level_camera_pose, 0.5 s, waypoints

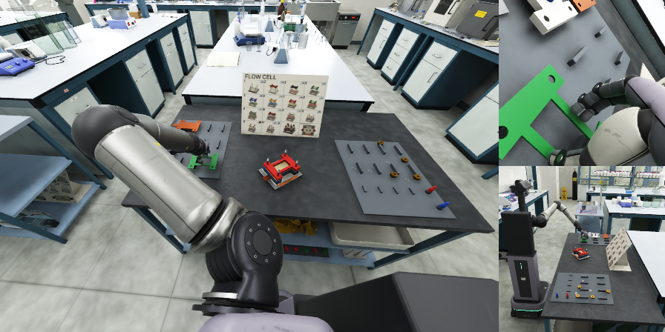R -204 554 528, 0 100 -1, 7 1 100, 41, tips 12 10 105, 20 63 105, 5 65 105, -8 36 48. Base. Head -86 49. Camera 603, 0 75 66, 100 0 0
R449638382500600499507501600041t500500500i500500500m500500500r500500500 B500500500 E500500

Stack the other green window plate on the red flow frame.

R493619376500600500475500597026t501514498i499494500m500493498r500499500
